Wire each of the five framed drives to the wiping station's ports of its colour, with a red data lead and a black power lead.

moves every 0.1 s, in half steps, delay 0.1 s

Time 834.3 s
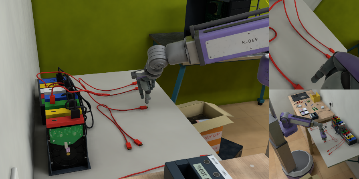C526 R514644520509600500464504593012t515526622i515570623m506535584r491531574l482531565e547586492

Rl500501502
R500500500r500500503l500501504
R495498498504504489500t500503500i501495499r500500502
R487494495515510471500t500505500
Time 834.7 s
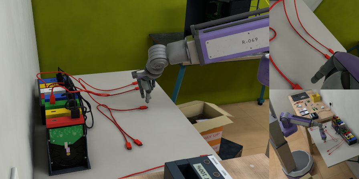C526 R514644520509600501464503593012t515526622i515569623m506536586r491532577l482532568e547586491

R479494492523516454500t500504499i500494499
R474500492528520447500t502518493i503482495m500499497r500499497l501499498
R477508493528520447500t500501500i499504501m500500501r500500499l500500501
R480518494526518452500i499506501m500500501
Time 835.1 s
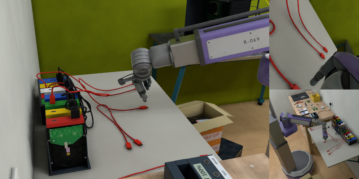C526 R512643520530595509471500596004t515531621i516563622m506536586r491532578l482533570e530588486

R484518494519512465500i498509502r500500501
R492510497509506481500t501511496i501490497m500500498r500499499l501500499
Rt500499501i500503501m500501500r500499500l501500500
Ri500502500r499500500
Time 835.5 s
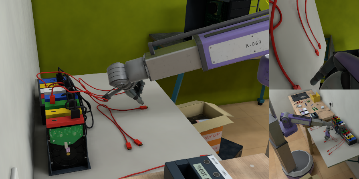C526 R509646519557581518480492598003t515532621i515564622m506536587r491531578l481532570e513598482

R500500500t500505499i500497500m500500499r500500499l501500500
Rt499496501i499503501m500500501r500501500l500500501
Rt500498500i500503500
R503504501497496495500t499493502i499504501m500500501
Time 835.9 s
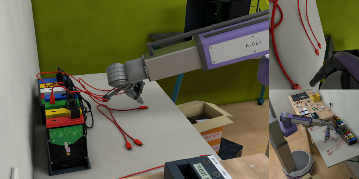C526 R510646519558580517481493598000t516537621i516561622m506536586r491531578l482532570e513598482

R503514501494490483500
R501524502493486475500t500498500
R501526502491486471500
R503524501491488476500
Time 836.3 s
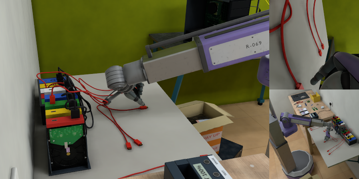C526 R510648519563576518476497597005t515531622i515565623m506536587r491532578l482532571e511601483

R503522501
R500518500
R500514500
R502510499
